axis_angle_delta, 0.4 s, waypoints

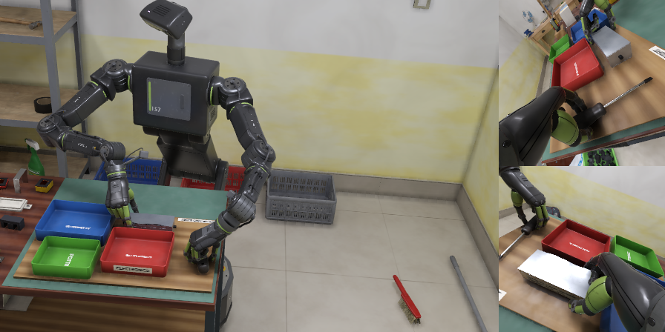R 513 29 48, -7 34 -94, 98 19 -1, 41, tips 15 10 125, 15 90 126, 6 43 74, -10 40 66, -21 39 59. L 610 286 30, -5 0 -100, -32 95 2, 34, tips 15 -22 124, 24 -70 125, 6 -71 126, -10 -40 66, -21 -39 60. Base. Camera 1926 640 1165, -85 -15 -51, -22 97 7

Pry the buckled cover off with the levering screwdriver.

right position: 0.0 0.0 -0.1; rotation: 0.06 1.00 -0.02 0.3; gripper: 4.0; thumb: 0.0 0.3 0.0; index: 0.0 0.3 0.0; middle: 0.0 0.0 0.0; ring: 0.0 0.0 0.0; little: 0.0 0.0 0.0
left position: 0.0 0.0 0.0; gripper: 1.4; thumb: 0.0 -0.6 -0.1; index: 0.0 0.6 0.0; middle: 0.0 0.6 0.0; ring: 0.0 0.0 -0.1; little: 0.0 0.0 -0.1
base: 0.0 0.0 0.0
